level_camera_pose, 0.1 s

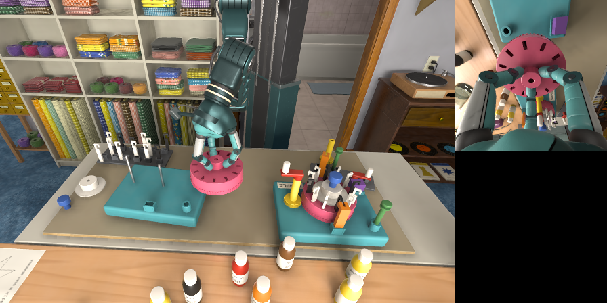R -27 378 473, 1 100 0, 70 -1 72, 29, tips 0 -23 152, 20 12 152, -20 12 152. Base. Camera 559, 0 59 80, 100 0 0
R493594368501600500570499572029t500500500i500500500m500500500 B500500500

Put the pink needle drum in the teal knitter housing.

R481589370501600500571499570014t500515493i481491490m520490490
